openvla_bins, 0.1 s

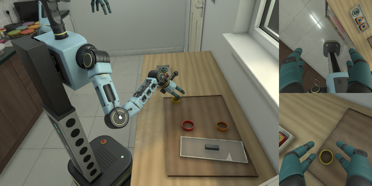R 225 -6 1131, 62 36 70, 51 49 -71, 54, tips 19 -35 131, 19 35 131, -19 35 131, -19 -35 131. L -250 -538 1241, 10 79 60, 73 35 -59, 112, tips 19 66 131, 19 -66 131, -19 -66 131, -19 66 131. Base. Camera 775, -10 -79 -60

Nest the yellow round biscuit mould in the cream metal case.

128 128 127 127 129 128 125 128 128 128 128 128 128 128 128 128 128 128 128 128 128 128 128 128 128 255 128 128 128 128 128 128 128 128 128 128 128 128 128 128 128
